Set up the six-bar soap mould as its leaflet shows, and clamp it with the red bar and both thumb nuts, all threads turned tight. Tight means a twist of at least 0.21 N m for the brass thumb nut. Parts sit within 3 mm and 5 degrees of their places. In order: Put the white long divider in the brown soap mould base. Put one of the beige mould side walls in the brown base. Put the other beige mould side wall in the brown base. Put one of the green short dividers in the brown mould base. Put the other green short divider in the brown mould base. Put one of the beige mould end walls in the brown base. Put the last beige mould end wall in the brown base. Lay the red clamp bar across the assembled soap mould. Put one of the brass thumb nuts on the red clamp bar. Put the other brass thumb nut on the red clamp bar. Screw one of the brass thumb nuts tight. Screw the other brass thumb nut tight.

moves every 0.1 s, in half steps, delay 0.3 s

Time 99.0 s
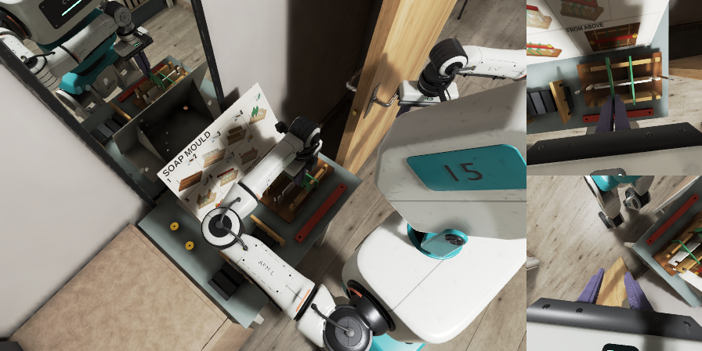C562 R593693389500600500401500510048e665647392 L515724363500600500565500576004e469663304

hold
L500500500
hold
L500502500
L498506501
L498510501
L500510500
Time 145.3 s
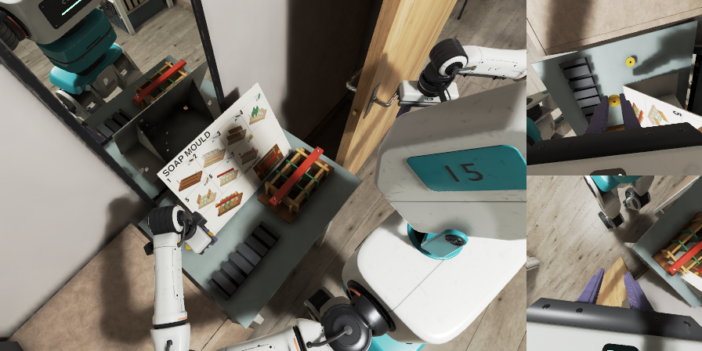C562 R593693389500600500401500510048e665646392 L454721321514598514431499573026e453666237

L595496585502514499500e498492602
L595496588502514499500e505494605
L593496589502514499500e515496613
L592496588500514500500e525492613
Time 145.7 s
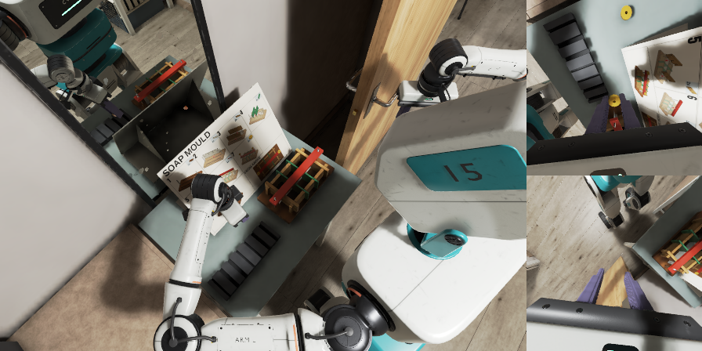C562 R593693389500600500401500510048e665647392 L476719339516598512440500580026e451664258

L592496588501514502500
L592496588503514501500
L590496589502514499500
L590496589502514499500
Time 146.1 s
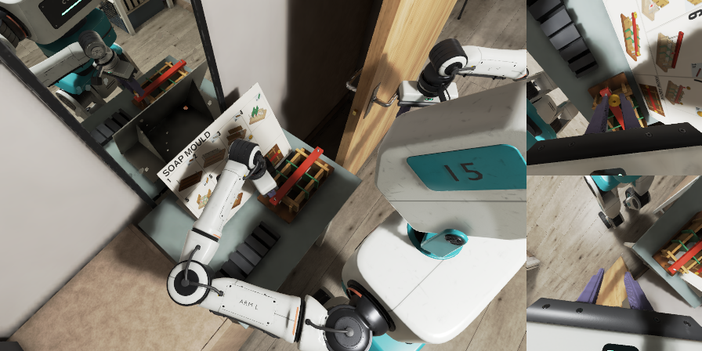C562 R593693389500600500401500510048e665646392 L497719359517598510449501586026e456663283

L592494588503514501500
L589494587503514501500
L583500582503512501500
L572506572504510499500
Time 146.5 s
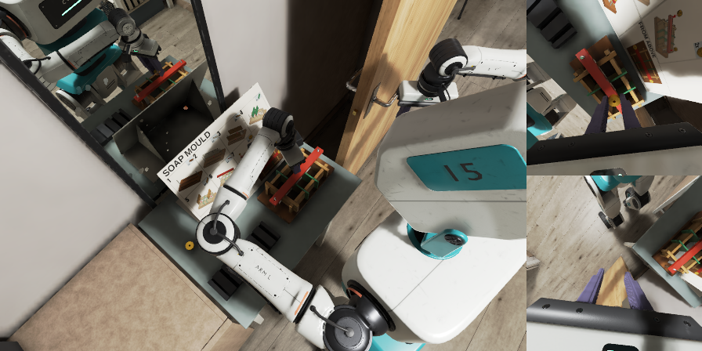C562 R593693389500600500401500510048e665646392 L517718378519598507459501591026e471661307

L547518548504506499500
L520528523502504499500
L504522509
L499510503
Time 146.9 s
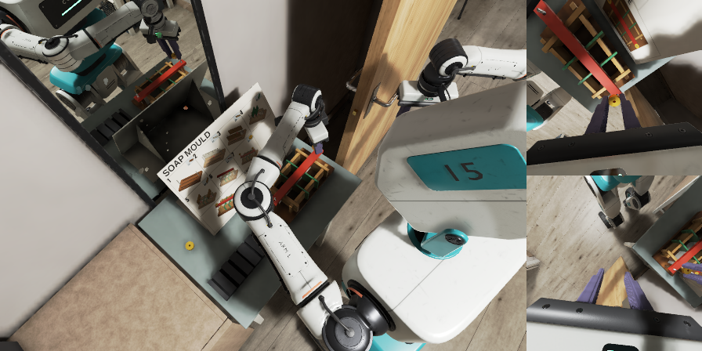C562 R593693389500600500401500510048e665646392 L533719393519598507466500594026e488661321

hold
hold
hold
hold
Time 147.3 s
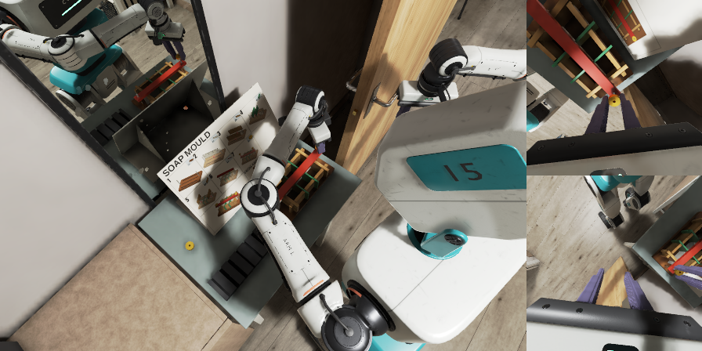C562 R593693389500600500401500510048e665646392 L534722394520598507467500595026e489663321

L499502498
L499506498
L500510500
L501512502
L500512500
L500510500
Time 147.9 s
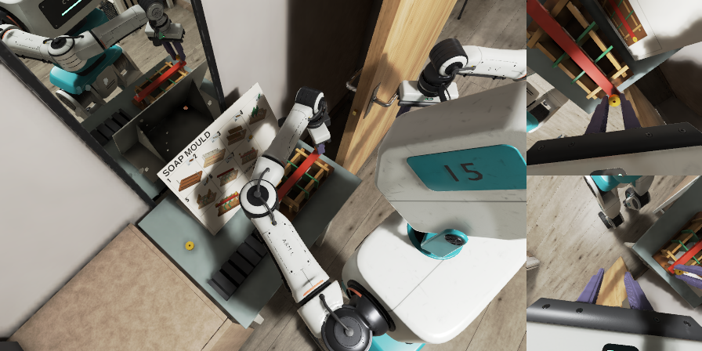C562 R593693389500600500401500510048e665647392 L534724394520598507467500594026e488664321

L500510500
L500512500
L500512500
hold
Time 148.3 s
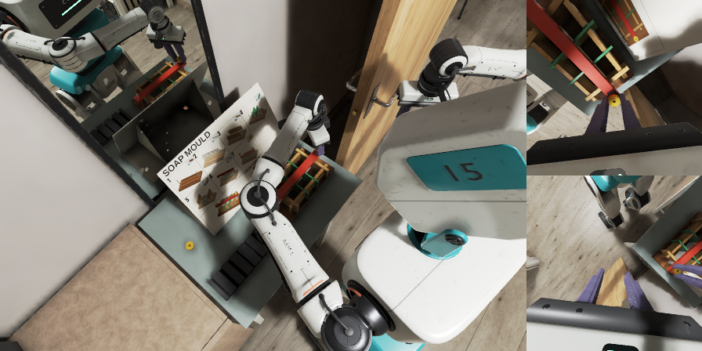C562 R593693389500600500401500510048e665647392 L534726394520598507467500594026e488665321

L500500500
hold
hold
hold
hold
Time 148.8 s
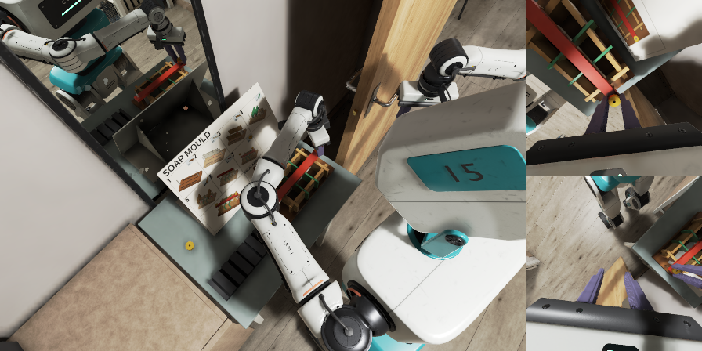C562 R593693389500600500401500510048e665647392 L534727394520598507467500595026e488665321

hold
L500500500500500500522
hold
hold
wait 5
